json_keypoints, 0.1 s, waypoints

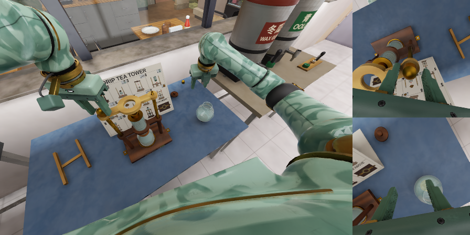R 542 -285 237, 19 -3 -98, -13 -99 1, 55. L 427 131 344, 1 0 -100, 39 92 1, 42. Base. Camera 136 -23 636, 53 -18 -83, -33 -95 0
{"right": {"points": [519.7, -280.8, 354.7, 547.4, -247.6, 236.7, 537.4, -321.7, 237.2]}, "left": {"points": [425.7, 130.4, 464.2, 439.2, 159.2, 344.4, 415.0, 102.2, 344.0]}, "base": [0.0, 0.0, 0.000]}

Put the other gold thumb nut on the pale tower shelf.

{"right": {"points": [500.7, -292.9, 354.8, 528.0, -259.6, 236.7, 518.1, -333.7, 237.2]}, "left": {"points": [425.9, 129.8, 467.5, 439.2, 159.1, 347.8, 415.4, 102.0, 347.2]}, "base": [0.6, 0.4, 0.000]}
